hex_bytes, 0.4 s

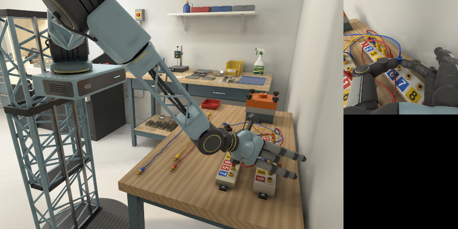R 341 390 690, 88 36 32, 34 0 -94, 5, tips 0 -18 159, 30 94 177, 0 10 161, -30 95 177. Base. Camera 1350, 0 35 94, 100 0 0

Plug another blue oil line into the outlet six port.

7A67FD83A800800800FFF8008008008008008008007F4800800800800800800800
